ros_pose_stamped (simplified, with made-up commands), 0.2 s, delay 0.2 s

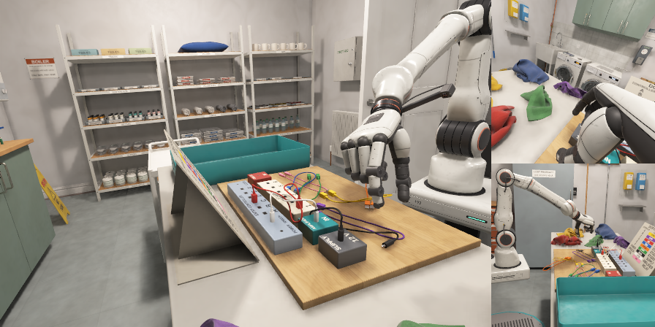R 623 65 155, 19 34 -92, 98 1 20, 54, tips 22 16 177, 22 120 178, 9 62 106, -14 57 93, -30 55 85. Base. Camera 1134 312 388, -53 -80 -29, -82 57 -6
pose: {position: {x: 0.6235, y: 0.0654, z: 0.1555}, orientation: {x: -0.676, y: -0.709, z: -0.192, w: 0.050}}
gripper: {position: 0.0538}
thumb: {thumb_x: 0.0216, thumb_y: 0.0156, thumb_z: 0.1768}
index: {index_x: 0.0218, index_y: 0.1197, index_z: 0.1782}
middle: {middle_x: 0.0092, middle_y: 0.0616, middle_z: 0.1058}
ring: {ring_x: -0.0139, ring_y: 0.0573, ring_z: 0.0934}
little: {little_x: -0.0301, little_y: 0.0552, little_z: 0.0848}
base: {forward: 0.0000, left: 0.0000, turn_left: 0.000}

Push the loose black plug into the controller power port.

pose: {position: {x: 0.6222, y: 0.0680, z: 0.1487}, orientation: {x: -0.795, y: -0.553, z: -0.250, w: 0.026}}
gripper: {position: 0.0301}
thumb: {thumb_x: 0.0222, thumb_y: 0.0295, thumb_z: 0.1590}
index: {index_x: 0.0235, index_y: 0.0993, index_z: 0.1564}
middle: {middle_x: 0.0092, middle_y: 0.0615, middle_z: 0.1058}
little: {little_x: -0.0298, little_y: 0.0552, little_z: 0.0848}
base: {forward: 0.0001, left: 0.0002, turn_left: 0.000}
